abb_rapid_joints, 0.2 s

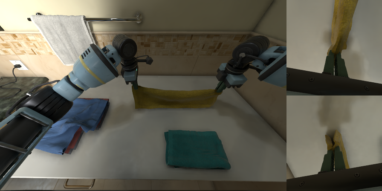R joints 125 56 -89 90 -97 93 -54, 578 -389 928, 12 -13 -98, -99 4 -13, 4. L joints 107 12 -59 78 68 -103 -35, 599 39 930, 12 -14 -98, -99 3 -12, 4. Torso joints 355. Base. Head 0 46. Camera 213 0 1257, 70 0 -72, 0 -100 0
T_ROB_R: MoveAbsJ [125.4,56.1,-88.7,90.5,-97.3,93.3,-53.5], vmax, fine, tool0;
T_ROB_R: g_MoveTo 4.3;
T_ROB_L: MoveAbsJ [107.1,11.9,-59.4,77.7,67.8,-102.9,-35.0], vmax, fine, tool0;
T_ROB_L: g_MoveTo 4.3;
Set_torso [354.9];
Set_base [0.0,0.0,0.0];
Set_head [0.1,45.7];

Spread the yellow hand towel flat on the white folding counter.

T_ROB_R: MoveAbsJ [126.8,53.6,-88.1,89.3,-98.1,93.8,-52.9], vmax, fine, tool0;
T_ROB_R: g_MoveTo 0.0;
T_ROB_L: MoveAbsJ [109.1,13.7,-59.3,77.9,68.6,-102.2,-35.8], vmax, fine, tool0;
T_ROB_L: g_MoveTo 0.0;
Set_base [-0.1,0.0,0.0];
